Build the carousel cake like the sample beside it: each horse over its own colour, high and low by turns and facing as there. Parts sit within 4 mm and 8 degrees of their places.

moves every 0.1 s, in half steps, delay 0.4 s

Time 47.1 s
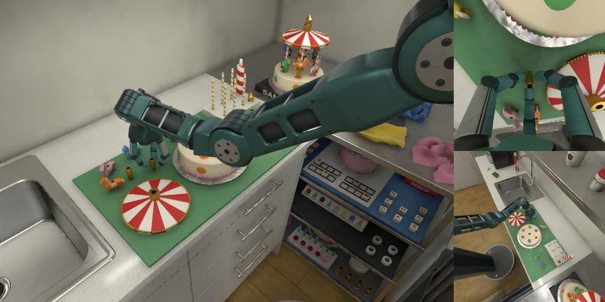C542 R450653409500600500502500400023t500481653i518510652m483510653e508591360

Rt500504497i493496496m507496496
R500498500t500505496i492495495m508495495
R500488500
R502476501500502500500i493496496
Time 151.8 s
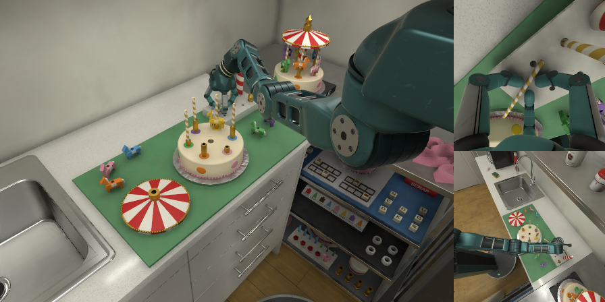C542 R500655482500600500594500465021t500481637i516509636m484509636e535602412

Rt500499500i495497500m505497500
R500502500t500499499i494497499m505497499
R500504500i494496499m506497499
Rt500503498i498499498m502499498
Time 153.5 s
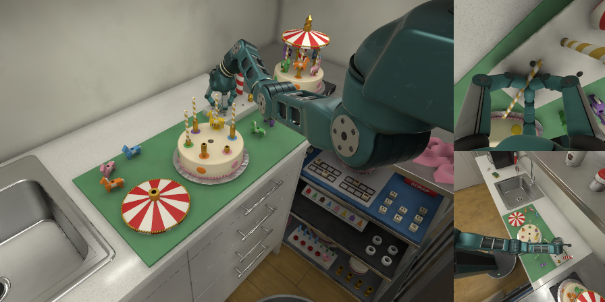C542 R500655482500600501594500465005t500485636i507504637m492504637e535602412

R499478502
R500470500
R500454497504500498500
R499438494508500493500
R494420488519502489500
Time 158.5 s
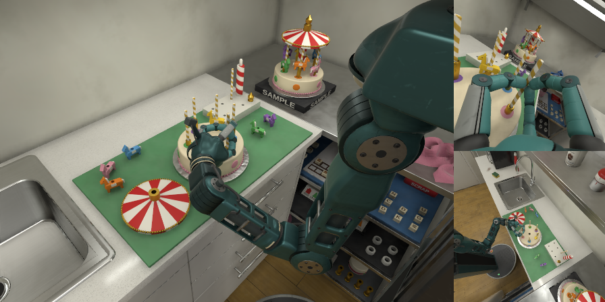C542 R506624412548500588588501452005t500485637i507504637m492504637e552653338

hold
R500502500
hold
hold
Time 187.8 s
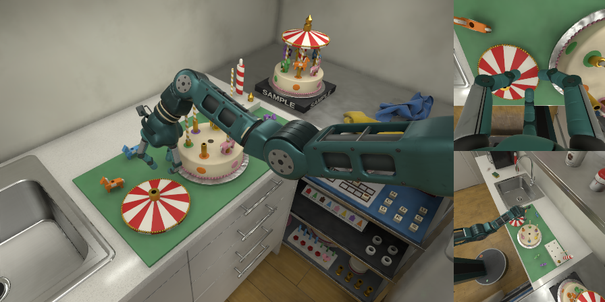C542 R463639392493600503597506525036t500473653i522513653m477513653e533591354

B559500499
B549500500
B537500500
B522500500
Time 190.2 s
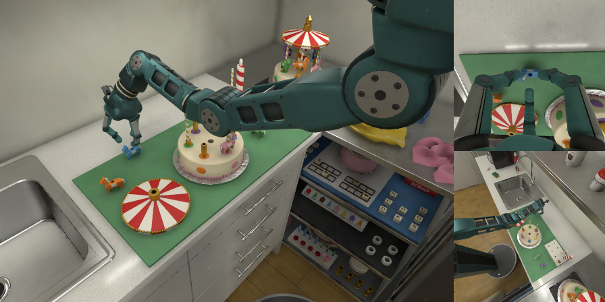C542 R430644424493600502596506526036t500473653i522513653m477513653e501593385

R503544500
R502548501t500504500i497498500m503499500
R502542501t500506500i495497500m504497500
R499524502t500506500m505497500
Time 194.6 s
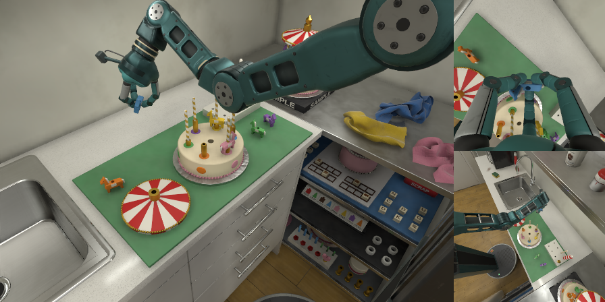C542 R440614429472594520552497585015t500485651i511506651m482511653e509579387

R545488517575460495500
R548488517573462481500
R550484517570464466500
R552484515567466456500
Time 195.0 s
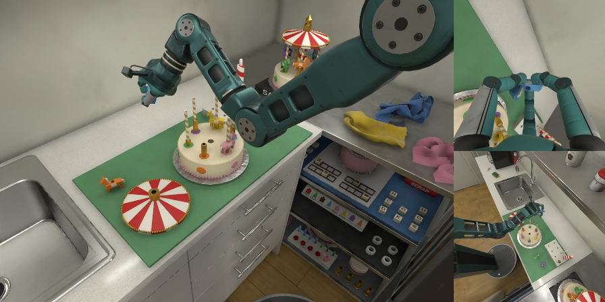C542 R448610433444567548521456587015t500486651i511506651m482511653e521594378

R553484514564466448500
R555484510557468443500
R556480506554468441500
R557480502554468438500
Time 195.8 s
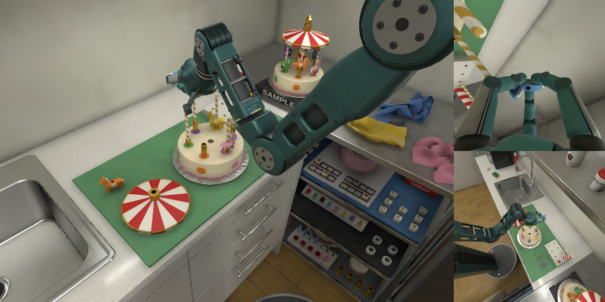C542 R470603439441546566449415513015t500486651i511506651m482511653e530603367

R554480486531462428500
R552482485524460427500
R549484483514456427500
R548488481506454428500
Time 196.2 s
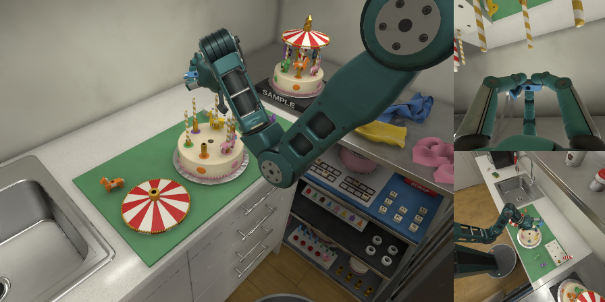C542 R482600438447551568418450474015t500486651i511506651m482511653e533606361

R549490483499452430500
R549494483492448433500
R548502484482446435500
R545510487471448439500
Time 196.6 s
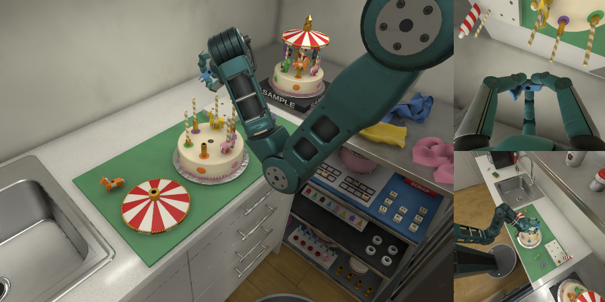C542 R493597434457566562417499444015t500486651i511506651m482511653e535607358

R539522490460456448500
R529532492451466456500
R519540495455476467500
R511540499464486477500
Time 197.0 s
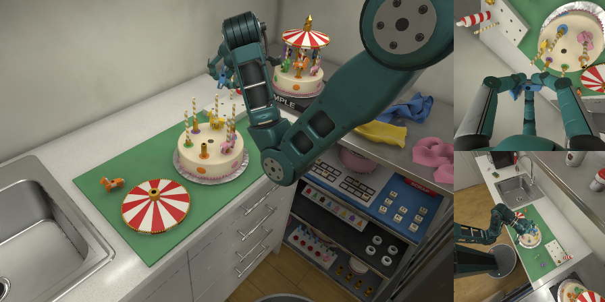C542 R503597430474587542449525417015t500486651i511506651m482511653e534606362

R504530498479494488500
R501520498489498494500
R501514498
R501510498
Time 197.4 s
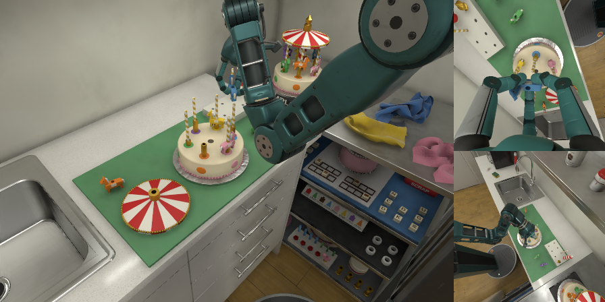C542 R509604428494599509475507404015t500486651i511506651m482511653e531601373

R500506500
R499504502
hold
hold
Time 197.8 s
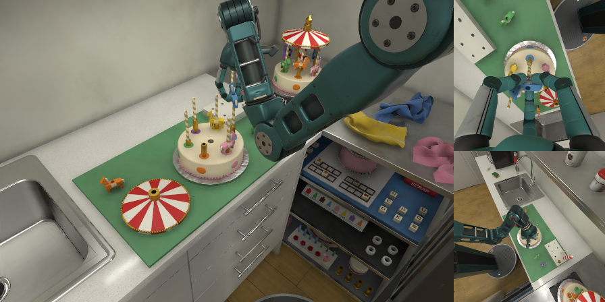C542 R510608428498600502477501403015t500486651i511506651m482511653e531600374

hold
R503502500501498506500
R503504500503496510500
R503506500503494510500
R503506500501496506500
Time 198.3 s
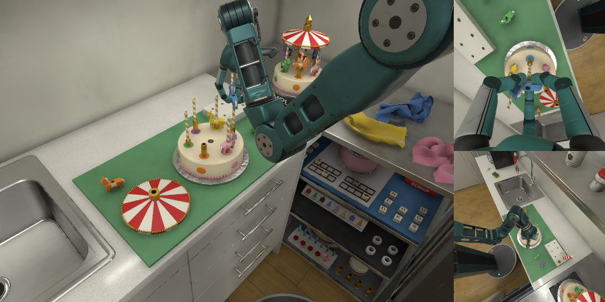C542 R510609428498600502476501403015t500486651i511506651m482511653e532601374

R503506500499498504500
R500506500
R500508500
R498512499
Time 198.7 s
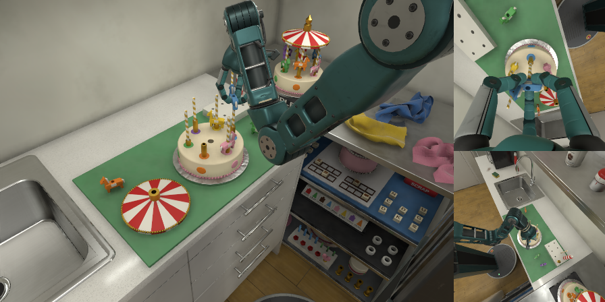C542 R510610428493600503479502402015t500486651i511506651m482511653e534602372

R500516500
R500522500
R500532500
R498542499
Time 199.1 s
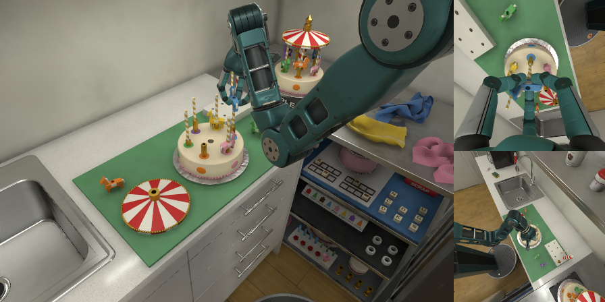C542 R510611428491600503480501402015t500486651i511506651m482511653e535603372

R498554499
R500560500
R501552498
R501534498
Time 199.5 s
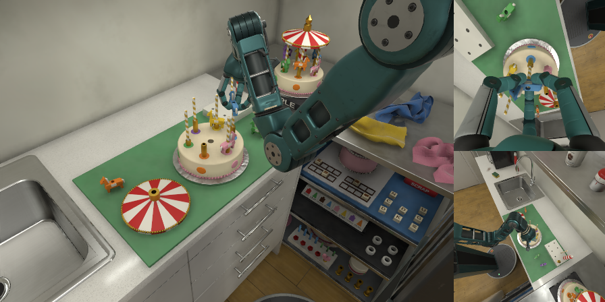C542 R510616428491600503480501402015t500486651i511506651m482511653e537604369

R500520500
R499512502
R499508502
R500504500
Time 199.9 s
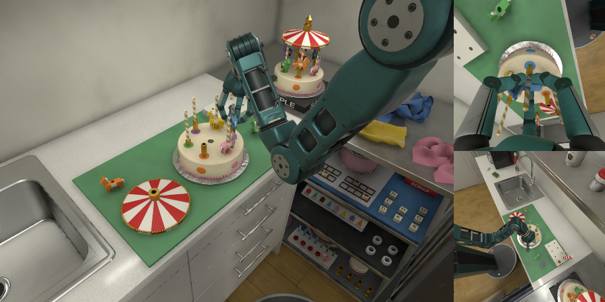C542 R510627428492600502480501402015t500486651i511506651m482511653e540607363

hold
R500502500
R500502500
hold
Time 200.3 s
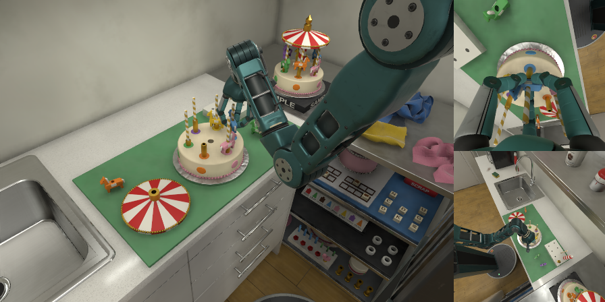C542 R510630428491600503480501402015t500486651i511506651m482511653e541608362

hold
Rt500502499i497498498m508495496
Rt500497500i502501500m504498498
Rt500491501i509505501m499501499
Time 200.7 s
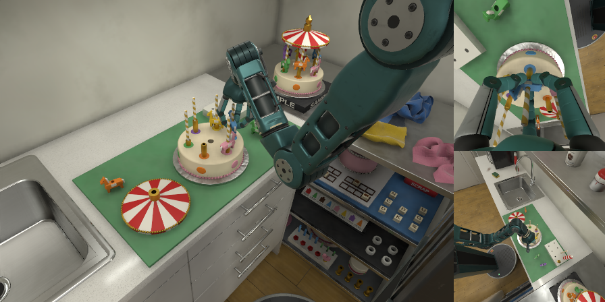C542 R510630428491600503480501402015t500486651i511506651m482511653e541608362

Rt500490501i511506501m497502499
Rt500491501i510506501
Rt500496500i505503500
Rt500499500
Rt500501500
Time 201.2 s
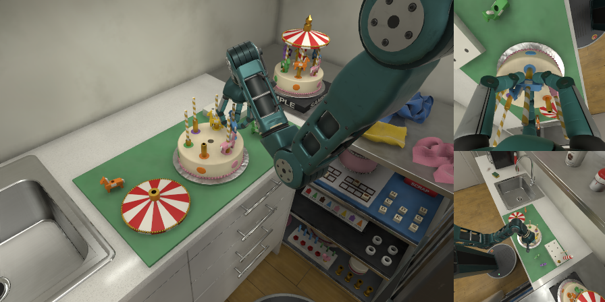C542 R510630428491600503480501402024t500480652i515509652m481511652e541608362

R500494500
R500484500
R500466500t500499500
R500444500
R500426500
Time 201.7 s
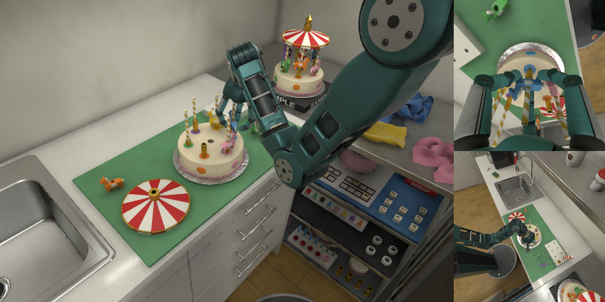C542 R510630428491600503480501402034t500474652i522513652m478513652e542608362

R499416502
R502424504501500498500m499501500
R507442508504502501500
R516474518504506501500
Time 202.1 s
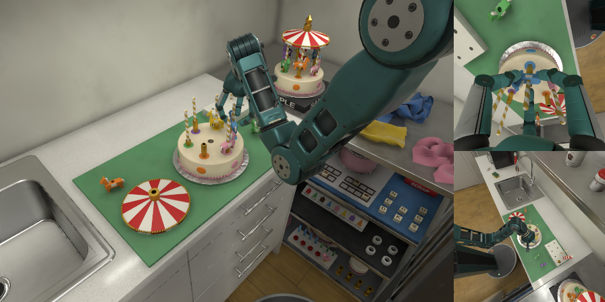C542 R510624428491600503480501402035t500474652i522513652m478513652e540607364

R527506531501510496500
R535538543496516489500
R540564552492522484500
R546584559492528484500
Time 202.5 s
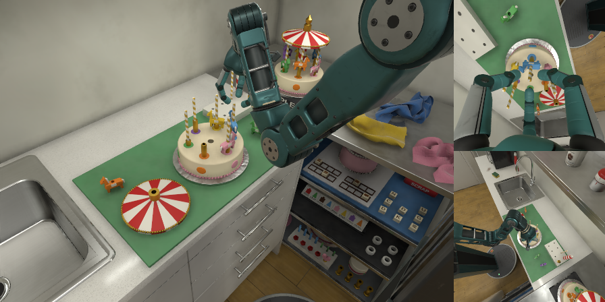C542 R510609428491600504479503402035t500474652i522513652m478513652e535602372

R546594561495530483500
R545594556499528482500
R540588549501526483500
R532576540503522487500
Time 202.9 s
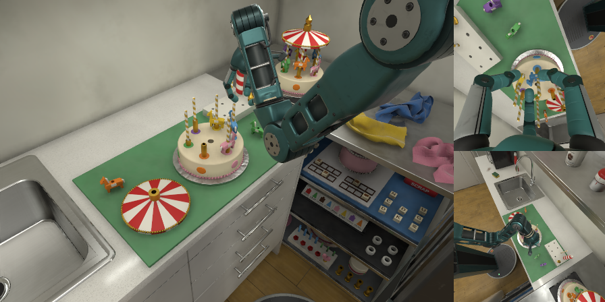C542 R517615436498600503469502405036t500474652i522513652m477513652e537602375

R522560527503514492500
R513542515502506497500
R507526508501502498500
R500514503
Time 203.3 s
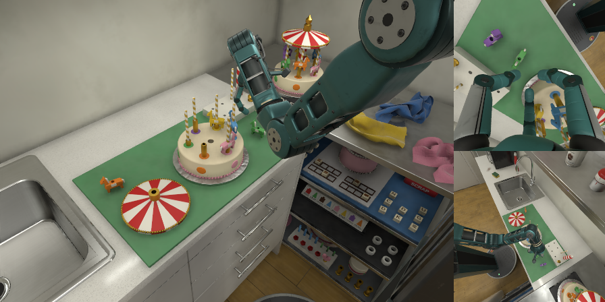C542 R527634448510599499451504413036t500474652i522513652m477513652e538601377

hold
hold
R500500500
hold
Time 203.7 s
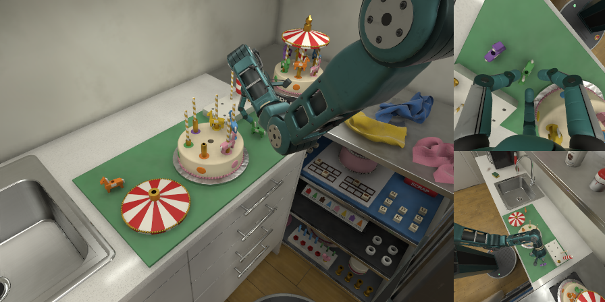C542 R530643452514599499446507416036t500474652i522513652m477513652e539600378

R500506500
R500518500
R500534497
R500550497
R500550500t500504500i497498500m504498500
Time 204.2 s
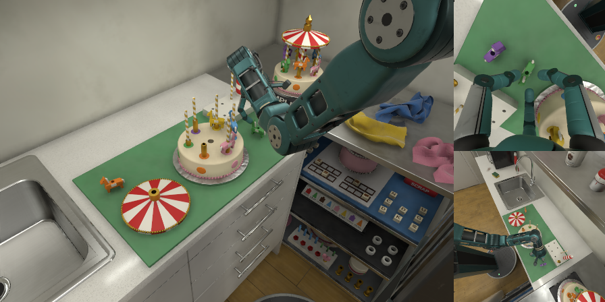C542 R530644452514599499446507416036t500474652i522513652m477513652e539600378

R499534502
R499516502t500504500i497498500
R500506500t500504500i496498500m504498500
Rt500504500
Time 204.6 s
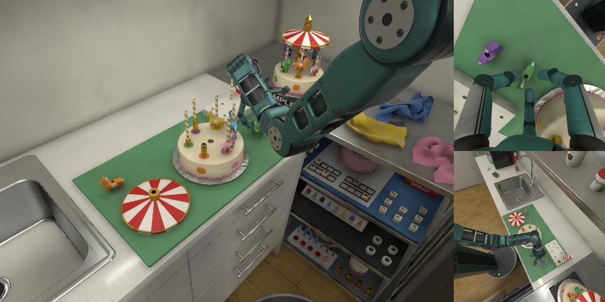C542 R530650452514599499446507416036t500474652i522513652m477513652e539601377

Rt500505500i496498500m504498500
Rt500499500i501500500m504498500
Rm505497500
Rm505497500
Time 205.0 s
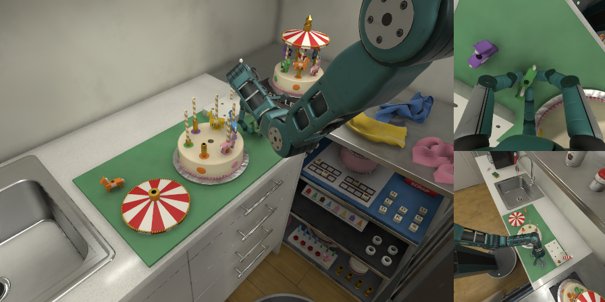C542 R530655452514599499446507416026t500479652i519511652m481511652e539601377

Rt500505499i497498499m502499499
Rt500509497i492495497m504497497
hold
Rm504497497
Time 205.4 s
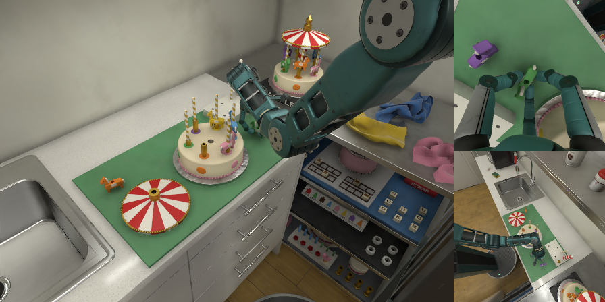C542 R530655452514599499446507416024t500478653i518510652m484509653e539601377

R500494500i496497498
R500482500500502500500i496497498m503497498
R500464500506510502500
R500442500515522504500i497497498m503497498
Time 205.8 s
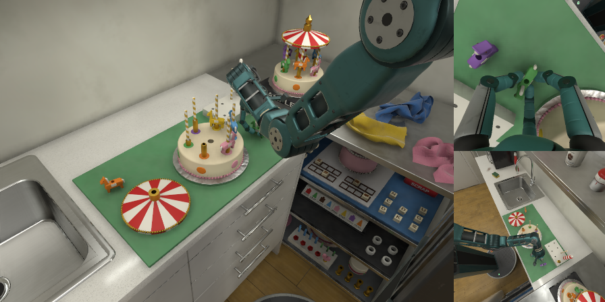C542 R530655452514599499446507416019t500480653i515509652m487508652e539601377

R501432496528536509500i497497498m502497498
R501434493542546518500i497496498m502496498
R501442493553552526500i497496499m502496499
R499448494557556532500i497496498m502496499
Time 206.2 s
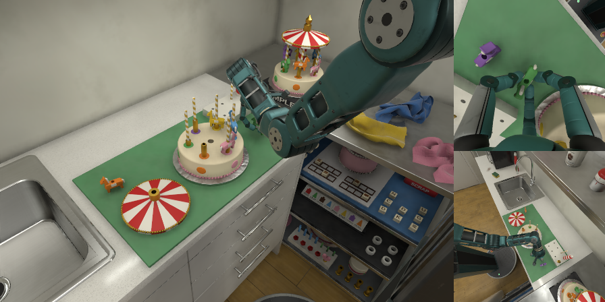C542 R530650452513599501442509419019t500480653i515509652m487508651e539601377

R499452494557554537500i497496498m502496499
R497454495555550543500i497496498m502496498
R494454495553548549500i497496498m502496498
R491454498551546555500i497496498m501496498
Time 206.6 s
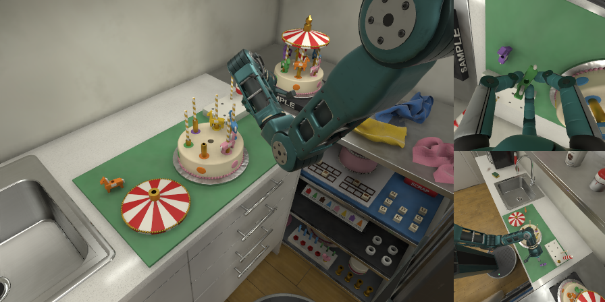C542 R530637452503595530417519447019t500480653i515509652m487508651e541605370

R488452496545542563500i498496498m501496499
R484448498537540570500i498496498m501496499
R478446498526538574500i498495499m501496499
R473446499514536577500i498495499m501496499
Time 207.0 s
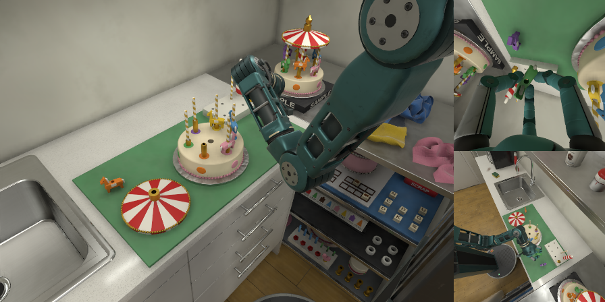C542 R528627452492576564401503485019t500480653i515509651m487508651e544609360

R464450497501532580500i498495499m501496499
R456454498491528582500i498495498m501496499
R447464499484524582500i498495498m501496499
R443474498479524582500i498495498m501496499
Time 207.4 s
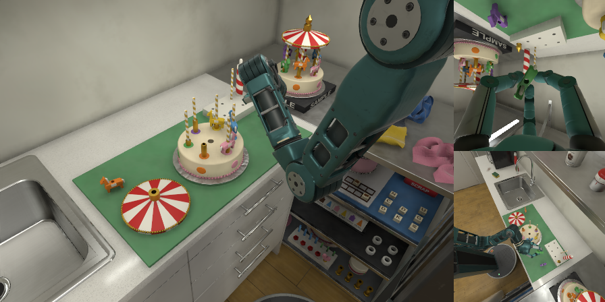C542 R524616451482552583411456508019t500480653i515509652m487508651e547610355

R440484496474522581500t500508497i498495499m501496499
R438488492470520581500i498495499m501496499
R438490485468520579500i498495499m501496499
R439488480465520580500i498495498m501496499
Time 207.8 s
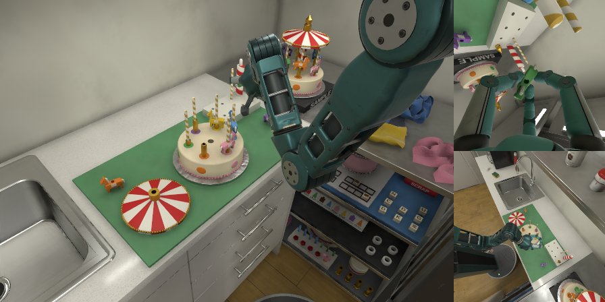C542 R515607451471544585452417527019t500480653i515509651m487508651e545609360

R444490474461520576500i498495498m501496499
R446490468456520575500i498495498m501496499
R451488462450522570500i498495498m501496499
R456488455445524564500i498495498m501496499
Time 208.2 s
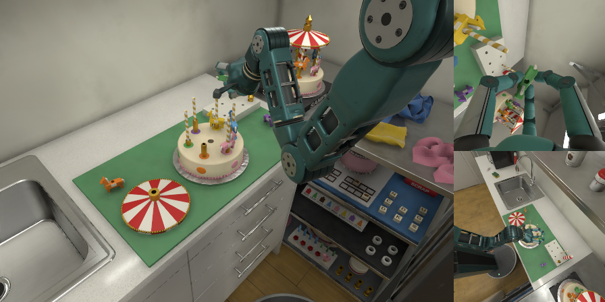C542 R503604449461543582501412547019t500480653i515509652m486508651e545608364

R460488454438526556500i498495499m501496499
R464490452433528547500i498495499m501496499
R468490450428532537500i498495499m501496499
R470492451427534529500i498495498m501496499
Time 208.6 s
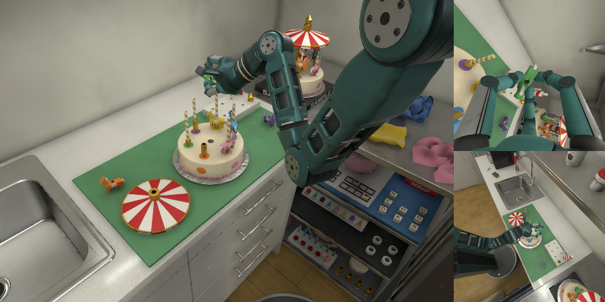C542 R492602443451544575549443565019t500480653i515509652m486508652e547608363

R472494455426534510500i498495498m501496499
R474498462426530490500i498495498m501496499
R476504469429526474500i498495498m501496499
R475514470432522464500i498495498m501496499
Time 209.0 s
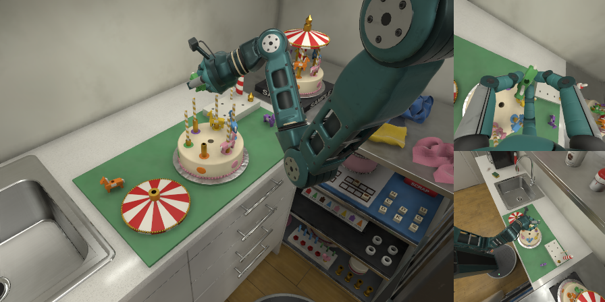C542 R484600431449562560577502564019t500480653i515509652m486508652e547608362

R480520474443518463500i498495499m501496499
R486526479458512467500i498495499m501496499
R494526488473506476500i498495499m501496499
R499520494485502486500i498495498m501496499
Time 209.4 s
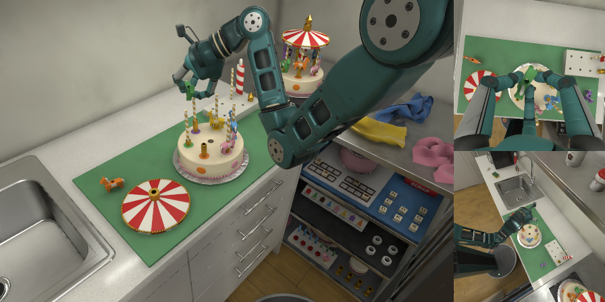C542 R480601423462586535588521543019t500480653i515509652m486508652e538604372

R500514500i498495498m501496499
R500510500i498495498m501496499
R500510500i498495498m501496499
Ri498495498m501496499
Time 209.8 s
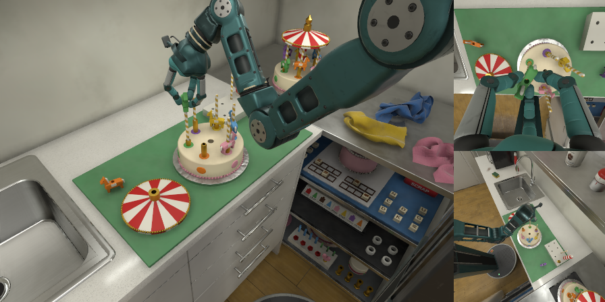C542 R477606419486599508595511529019t500480653i515509652m486508652e529596379

Ri498495499m501496499
R500500500i498495499m501496499
Ri498495499m501496499
Ri498495498m501496499
